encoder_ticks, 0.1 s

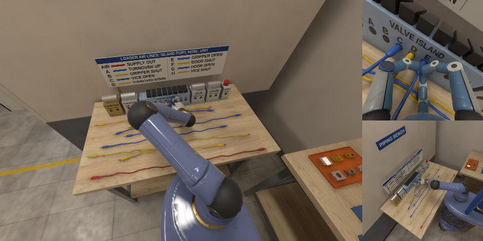R joints -43 63 -50 121 -13 -67 142, 666 61 65, 91 22 -34, 20 -98 -8, 8, tips 0 -14 134, 5 3 128, -14 9 135. Torso joints 544. Base. Head -12 52. Camera 14 136 711, 60 -13 -79, -21 -98 0
1557,2769,1484,3422,1897,1282,3660,8,0,-14,134,5,3,128,-14,9,135,544,0,0,2048,1912,2639

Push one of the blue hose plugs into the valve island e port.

1554,2750,1476,3454,1882,1264,3655,13,0,-16,133,8,5,128,-15,10,135,544,0,0,2048,1912,2639
